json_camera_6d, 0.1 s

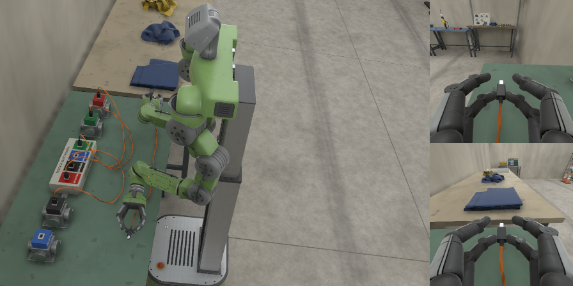R -334 -247 2288, 2 -42 91, 99 13 4, 36, tips 18 -26 147, 18 26 146, -18 14 144, -18 -14 144. L -337 341 1657, -7 87 -49, -99 -11 -5, 36, tips 18 26 146, 18 -26 147, -18 -15 144, -18 14 144. Base. Camera 1502, 12 -73 -68
{"right": {"position": [-0.334, -0.247, 2.288], "rotation": [0.132, -0.898, -0.420, 0.991, 0.128, 0.039], "gripper": 0.036, "thumb": [0.018, -0.026, 0.147], "index": [0.018, 0.026, 0.146], "middle": [-0.018, 0.014, 0.144], "ring": [-0.018, -0.014, 0.144]}, "left": {"position": [-0.337, 0.341, 1.657], "rotation": [0.103, -0.481, -0.870, -0.992, -0.113, -0.055], "gripper": 0.036, "thumb": [0.018, 0.026, 0.146], "index": [0.018, -0.026, 0.147], "middle": [-0.018, -0.015, 0.144], "ring": [-0.018, 0.014, 0.144]}, "base": [0.000, 0.000, 0.000]}

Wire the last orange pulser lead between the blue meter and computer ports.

{"right": {"position": [-0.348, -0.261, 2.257], "rotation": [0.130, -0.898, -0.420, 0.991, 0.122, 0.046], "gripper": 0.036, "thumb": [0.018, -0.026, 0.147], "index": [0.018, 0.026, 0.146], "middle": [-0.018, -0.004, 0.135], "ring": [-0.018, 0.005, 0.135]}, "left": {"position": [-0.347, 0.325, 1.637], "rotation": [0.097, -0.482, -0.871, -0.991, -0.125, -0.042], "gripper": 0.036, "thumb": [0.018, 0.026, 0.146], "index": [0.018, -0.026, 0.147], "middle": [-0.018, 0.004, 0.136], "ring": [-0.018, -0.005, 0.135]}, "base": [0.000, 0.000, 0.000]}
